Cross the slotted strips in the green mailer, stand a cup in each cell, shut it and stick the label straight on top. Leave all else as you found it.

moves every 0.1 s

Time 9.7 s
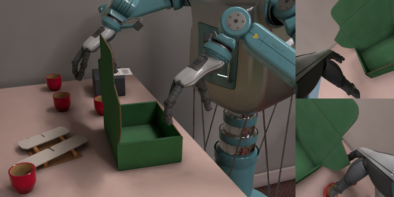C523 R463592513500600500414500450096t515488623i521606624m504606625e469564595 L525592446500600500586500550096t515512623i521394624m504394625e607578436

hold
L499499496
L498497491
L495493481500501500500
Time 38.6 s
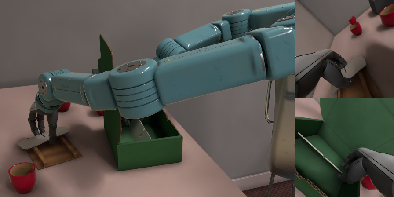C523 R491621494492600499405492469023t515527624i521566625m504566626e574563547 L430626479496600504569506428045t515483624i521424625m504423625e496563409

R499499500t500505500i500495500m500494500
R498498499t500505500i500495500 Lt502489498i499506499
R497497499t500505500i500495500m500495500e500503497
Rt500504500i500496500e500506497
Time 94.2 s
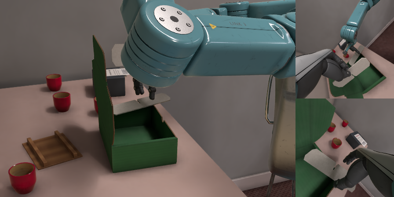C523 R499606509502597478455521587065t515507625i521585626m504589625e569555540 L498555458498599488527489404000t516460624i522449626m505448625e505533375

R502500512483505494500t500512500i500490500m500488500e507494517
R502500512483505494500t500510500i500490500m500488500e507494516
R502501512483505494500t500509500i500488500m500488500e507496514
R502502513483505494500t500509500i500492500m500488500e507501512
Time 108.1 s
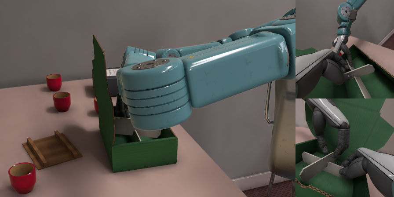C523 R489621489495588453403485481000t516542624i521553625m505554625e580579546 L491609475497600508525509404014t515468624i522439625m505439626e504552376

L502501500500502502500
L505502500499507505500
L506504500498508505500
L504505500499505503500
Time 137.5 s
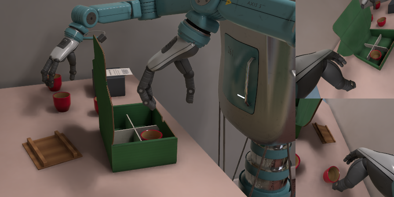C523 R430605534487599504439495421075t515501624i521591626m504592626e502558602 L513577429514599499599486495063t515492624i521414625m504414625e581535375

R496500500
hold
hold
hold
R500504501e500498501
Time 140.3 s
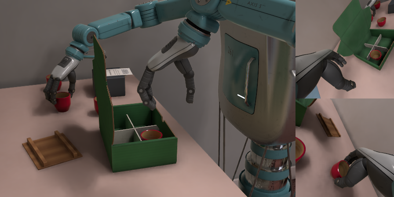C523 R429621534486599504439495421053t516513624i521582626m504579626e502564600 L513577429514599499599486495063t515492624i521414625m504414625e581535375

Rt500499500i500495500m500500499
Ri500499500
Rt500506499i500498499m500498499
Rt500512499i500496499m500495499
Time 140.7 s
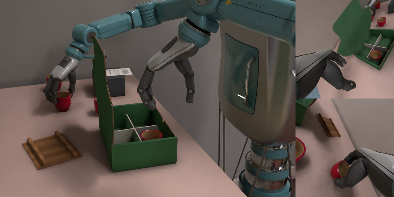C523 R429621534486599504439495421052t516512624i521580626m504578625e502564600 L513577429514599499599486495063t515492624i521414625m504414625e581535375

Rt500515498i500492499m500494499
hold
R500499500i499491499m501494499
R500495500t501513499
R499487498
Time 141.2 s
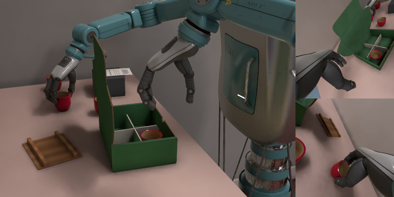C523 R430620534486599505439495421049t515514624i521579625m504578625e502564600 L513577429514599499599486495063t515492624i521414625m504414625e581535375

R498478496500499500500
R499467492500498500500
R500457487500496500500e493481496
R508453488500495500500e496478501
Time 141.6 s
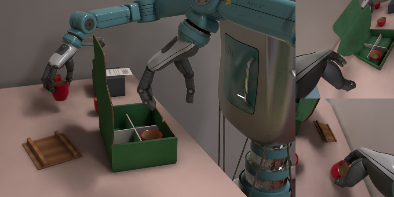C523 R429610532486599504441495419049t516513624i521579625m504577625e500558599 L513577429514599499599486495063t515492624i521414625m504414625e581535375

R521454494500494500500
R535462503500493500500
R545473509500492499500
R552485511500492499500
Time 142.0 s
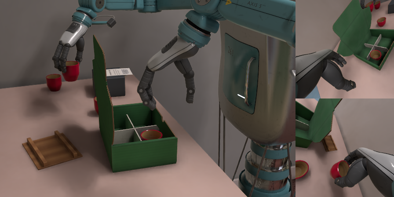C523 R442591531485599503450495413049t516514624i521579625m504577625e504552607 L513577429514599499599486495063t515492624i521414625m504414625e581535375

R556494509500492499500
R556502503500491499500
R555507494500490499500
R550510481500489499500e506500507
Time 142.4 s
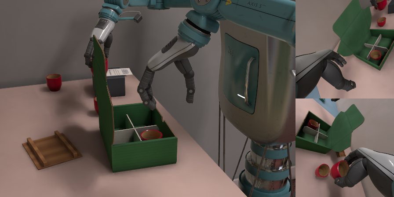C523 R462590533485599501460495409049t516514624i521579625m504577625e513551618 L513577429514599499599486495063t515492624i521414625m504414625e581535375

R542512468500488499500
R531512457500488499500
R521511450499489499500
R512509446499490500500
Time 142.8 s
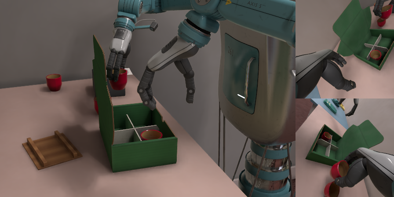C523 R479595516486599498477495403049t516514624i521579625m504577625e506554610 L513577429514599499599486495063t515492624i521414625m504414625e581535375

R505507444500490500500
R500506446500491500500e476505451
R497504452500493500500
R496502462499495500500
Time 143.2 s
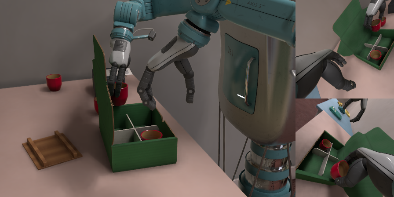C523 R479598494486599497490496401049t516514624i521579625m504577625e496557590 L513577429514599499599486495063t515492624i521414625m504414625e581535375

R497502473499496500500
R498501484
hold
hold
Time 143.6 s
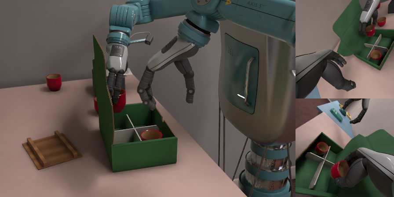C523 R479598486487599496493495400049t516514624i521579625m504577625e494558583 L513577429514599499599486495063t515492624i521414625m504414625e581535375

hold
R499503500t501514498i500493499m500494499
R498507500
R498514501
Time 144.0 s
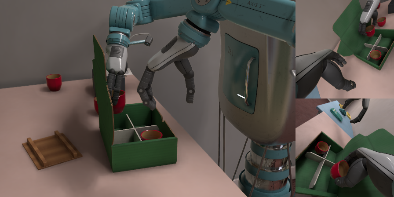C523 R478599486486599496493495400049t516514624i521579625m504577625e495559583 L513577429514599499599486495063t515492624i521414625m504414625e581535375

R498520501
R499527500
R500531500
R500530500
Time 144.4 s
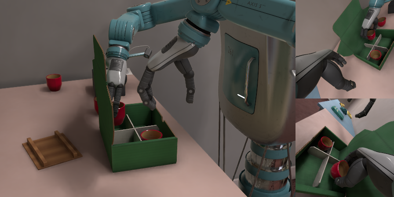C523 R478610486486599496493495400049t516514624i521579625m504577625e496564583 L513577429514599499599486495063t515492624i521414625m504414625e581535375

R500526500
R500520500
R500514500
R500509500
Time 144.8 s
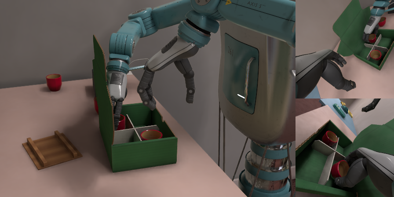C523 R478619486486599496493495400049t516514624i521579625m504577625e497569582 L513577429514599499599486495063t515492624i521414625m504414625e581535375

R500505500e499499499
R500502500
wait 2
Rt500507500i500496500m500497500
Rt500499500i500499500m500499500
Ri500501500m500501500
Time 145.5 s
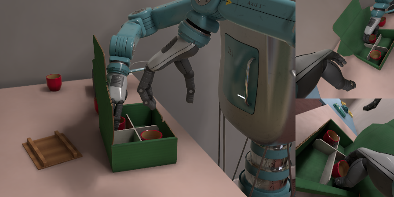C523 R478620486486599496493495400051t516513624i521580625m504578625e497568582 L513577429514599499599486495063t515492624i521414625m504414625e581535375

Rt500499500i500502500m500502500
Rt500499500i500503500m500503500
Rt500498500i500503500m500503500
Rt500495500i500504500m500506500
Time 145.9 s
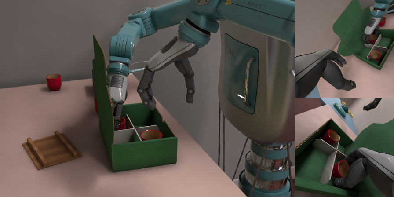C523 R478620486486599496493495400055t516511624i521582625m504580625e497569582 L513577429514599499599486495063t515492624i521414625m504414625e581535375

Rt500496500
Rt500498500
hold
R500498500
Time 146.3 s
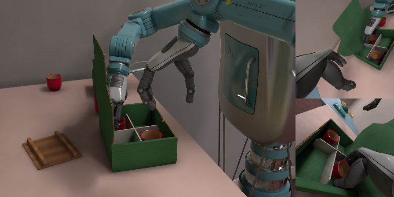C523 R478620486486599496493495400062t516508624i522585625m504585625e497569582 L513577429514599499599486495063t515492624i521414625m504414625e581535375

R500496500
R500490500t499500500
R500483500
R501474500
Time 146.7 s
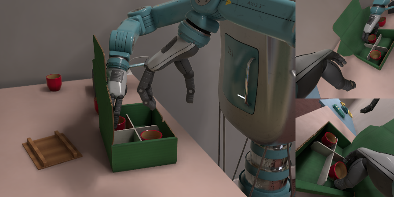C523 R478615486486599496493495400063t515508624i522585625m504585625e497567583 L513577429514599499599486495063t515492624i521414625m504414625e581535375

R502466502
R506468513499498499500
R512479532498495499500
R514491547497492498500
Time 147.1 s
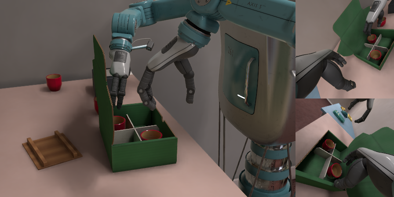C523 R481604495487599493498493400063t515508624i522585625m504585625e497562590 L513577429514599499599486495063t515492624i521414625m504414625e581535375

R511498555498490498500
R503501556499488499500
R494503555501486500500
R481505550503484501500e515492523
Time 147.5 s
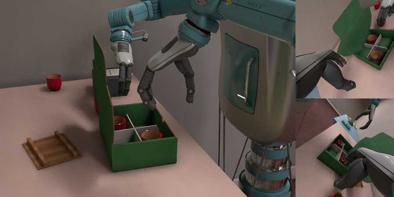C523 R482604515489599490513492401063t515508624i522585625m504585625e507559609 L513577429514599499599486495063t515492624i521414625m504414625e581535375

R467506541505482501500
R461504528506482501500
R463502514504482500500
R473500504502486499500
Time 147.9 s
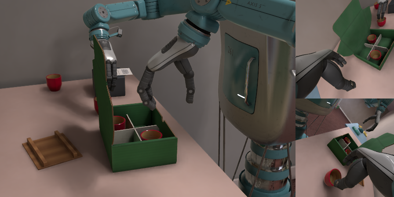C523 R468606527490599493538498407063t515508624i522585625m504585625e505558607 L513577429514599499599486495063t515492624i521414625m504414625e581535375

R485499500500491499500
R495499499500495500500
hold
hold
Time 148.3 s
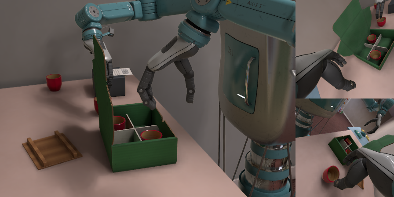C523 R464605527492599493546497411063t515508624i522585625m504585625e502559602 L513577429514599499599486495063t515492624i521414625m504414625e581535375

R500500500
hold
R500501500t500498500i500503500m500503500
R500504500t500494500i500507500m500507500
R500509500
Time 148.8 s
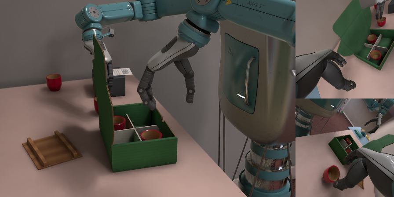C523 R464606527492599493546497411071t515504624i522590625m504590625e502559602 L513577429514599499599486495063t515492624i521414625m504414625e581535375

R500515500
R500520500
R500524500
R499525501
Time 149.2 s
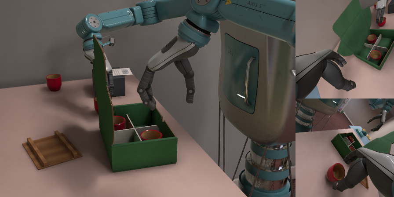C523 R464615527492599493546497411075t515502624i522592625m504592625e503563601 L513577429514599499599486495063t515492624i521414625m504414625e581535375

R500521500e500505498
R500515500
R500508500500500500500
R500504500
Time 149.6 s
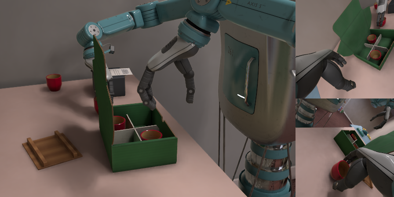C523 R464620527492599493546497411075t515502624i522592625m504592625e503564601 L513577429514599499599486495063t515492624i521414625m504414625e581535375

hold
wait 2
Rt500505500i500494500m500495500
hold
Rt500505500i500494500m500495500
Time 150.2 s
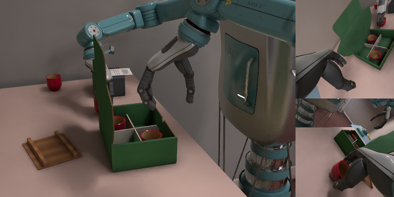C523 R464621527492599493546497411068t515505624i522588625m504588625e503565601 L513577429514599499599486495063t515492624i521414625m504414625e581535375

Rt500505500i500494500m500495500
Rt500505500i500494500m500495500
Rt500504500i500494500m500495500
Rt500504500i500495500m500495500
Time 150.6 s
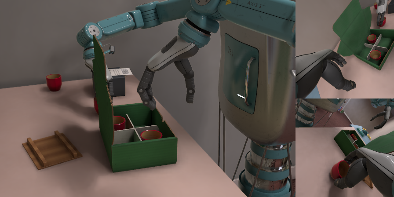C523 R464621527492599493546497411056t515510624i521581625m504583625e503565601 L513577429514599499599486495063t515492624i521414625m504414625e581535375

Rt500504500i500495500m500495500
Rt500499500i499500500m500495500
Rm500495500
Rt500501500i500499500m501500500
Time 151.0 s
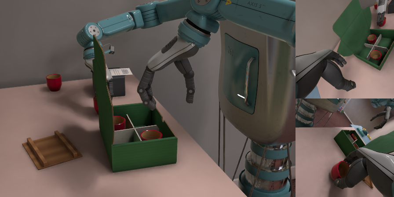C523 R464621527492599493546497411054t515510624i521579625m504578625e503565601 L513577429514599499599486495063t515492624i521414625m504414625e581535375

Rt501508500i500496500m500500499
Rt501514499i500492499m500498499
Rt501515499i500491499m500496499
R500499500
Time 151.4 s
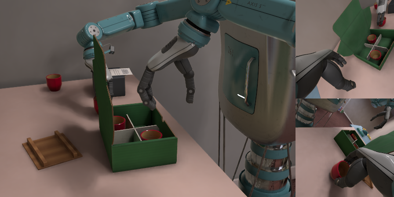C523 R464621527492599493546497411051t515512624i521579625m504578625e503565601 L513577429514599499599486495063t515492624i521414625m504414625e581535375

R500495500t500514498i500490499m500494499
R502488499500501500500
R506479498500502500500
R514473491500505500500
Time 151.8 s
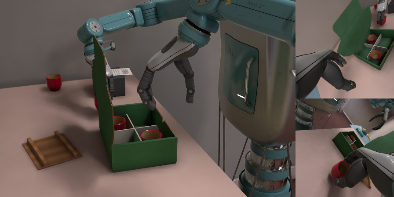C523 R465617527492599493545497411050t515512624i522578625m504578625e503563602 L513577429514599499599486495063t515492624i521414625m504414625e581535375

R524471481500509500500
R531472471500511500500
R532472465500511500500
R532473461500511499500e491488490
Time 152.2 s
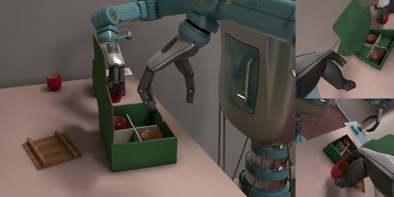C523 R477604516490599495532498405050t515512624i522578625m504577625e503559604 L513577429514599499599486495063t515492624i521414625m504414625e581535375

R531475458499511499500e488487483
R530480457499512499500
R530487457500513499500
R527496463500514500500t502514499i499491499
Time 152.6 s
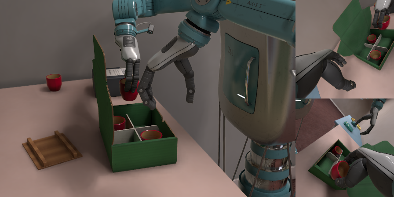C523 R488596501490599496517498402050t515512624i522578625m504577625e498554594 L513577429514599499599486495063t515492624i521414625m504414625e581535375

R522504472499513500500
R515508483499510499500
R508507492499506499500
R503504498500503500500
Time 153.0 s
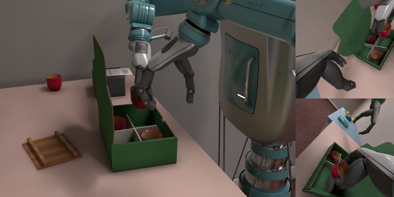C523 R496597490490599497501497400050t516512624i521578625m504577625e495556587 L513577429514599499599486495063t515492624i521414625m504414625e581535375

hold
hold
R500500500
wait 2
R500503500
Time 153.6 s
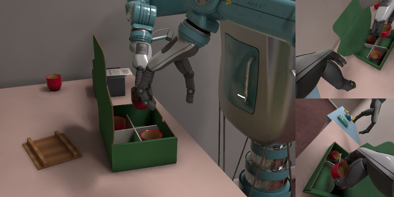C523 R497598490490599497500497400050t516512624i521578625m504577625e495556587 L513577429514599499599486495063t515492624i521414625m504414625e581535375

R499507500
R499514500
R499521500t500515499m501496500
R499527500
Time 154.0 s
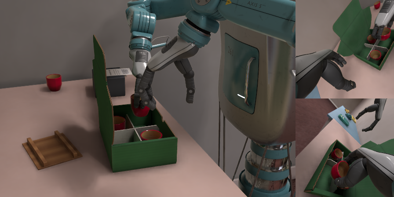C523 R496605490490599497500497400050t515512625i521578625m504578625e496559587 L513577429514599499599486495063t515492624i521414625m504414625e581535375

R500531500
R500530500
R500526500e503510501
R500519500
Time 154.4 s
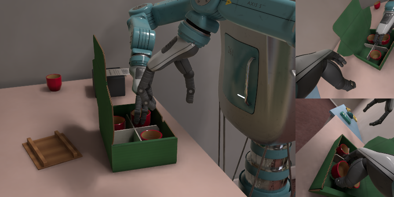C523 R496616490490599498500498400050t515512625i521578625m505578626e498565587 L513577429514599499599486495063t515492624i521414625m504414625e581535375

R501513500
R500508500
R500504500
hold
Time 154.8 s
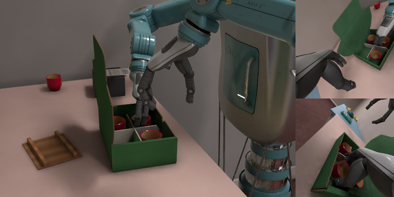C523 R496620490490599497500497400050t515512625i521578625m505578626e498567587 L513577429514599499599486495063t515492624i521414625m504414625e581535375

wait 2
Rt500507499i500495499m500497499
Rt501500500i500499500m500499500
Rt500499500i500501500m500501500
Rt500499500i500502500m500502500
Rt500499500i500503500m500503500
Rt500498500i500503500m500503500
Rt500496500i500505500m500507500
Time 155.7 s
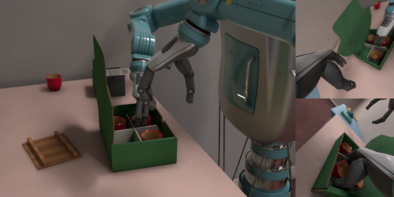C523 R496620490490599497500497400056t515510625i521581625m504581626e498567587 L513577429514599499599486495063t515492624i521414625m504414625e581535375

Rt500498500m500505500
hold
hold
R500499500
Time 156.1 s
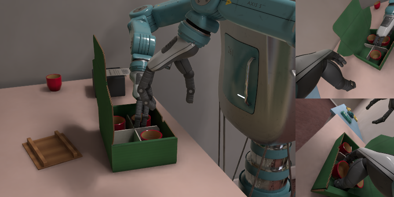C523 R496620490490599497500497400063t515507625i521585625m504585626e498567587 L513577429514599499599486495063t515492624i521414625m504414625e581535375

R500496500
R500490500
R500483500
R500474500
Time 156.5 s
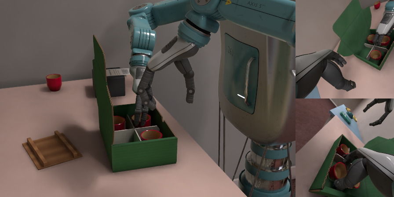C523 R496615490490599497500497400063t515507625i521585625m504585626e498565588 L513577429514599499599486495063t515492624i521414625m504414625e581535375

R500465501
R495459508
R488457518
R482457525
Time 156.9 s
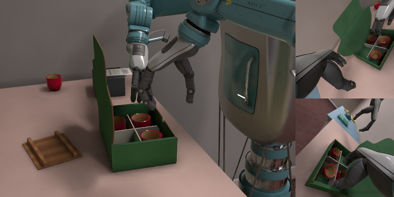C523 R494600494489599497500497400063t515507625i521585625m504585626e497557591 L513577429514599499599486495063t515492624i521414625m504414625e581535375

R478457529499501500500
R476458530
R475460531500501501500e509478522
R473462532500502501500e510480520
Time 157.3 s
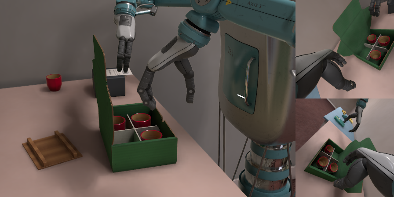C523 R483580508488599497498496400063t515507625i521585625m504585626e500548601 L513577429514599499599486495063t515492624i521414625m504414625e581535375

R471464533500503500500e510484518
R468468534500503500500
R465473535501504500500
R462480535501505500500
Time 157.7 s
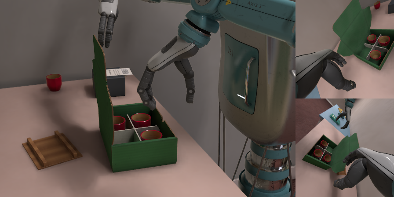C523 R469567522488599497493496400063t515507625i521585625m504585626e504542608 L513577429514599499599486495063t515492624i521414625m504414625e581535375

R459490535501507499500
R457503534501508499500
R458516531501510500500
R460526528502511501500
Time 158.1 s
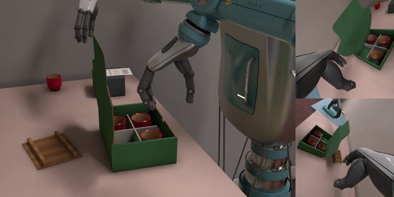C523 R452570536489599499481497402063t515507625i521585625m504585626e505543610 L513577429514599499599486495063t515492624i521414625m504414625e581535375

R463533526502512501500e500506501
R465537525502512501500
R467538526502513501500
R468539527503513501500
